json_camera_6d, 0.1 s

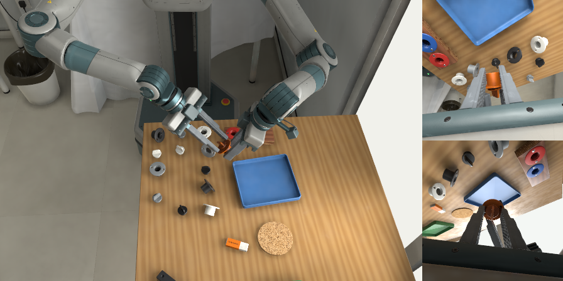R 21 4 1123, 66 59 46, 57 -79 20, 34. L 55 30 1142, -44 49 75, -23 75 -62, 27. Camera 1066, 1 -58 -81
{"right": {"position": [0.021, 0.004, 1.123], "rotation": [-0.481, -0.135, 0.866, 0.575, -0.794, 0.196], "gripper": 0.034}, "left": {"position": [0.055, 0.030, 1.142], "rotation": [0.870, 0.442, 0.217, -0.226, 0.750, -0.622], "gripper": 0.027}}

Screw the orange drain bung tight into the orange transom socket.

{"right": {"position": [0.021, 0.004, 1.123], "rotation": [-0.490, -0.123, 0.863, 0.567, -0.797, 0.209], "gripper": 0.034}, "left": {"position": [0.055, 0.030, 1.142], "rotation": [0.870, 0.442, 0.218, -0.225, 0.749, -0.622], "gripper": 0.000}}
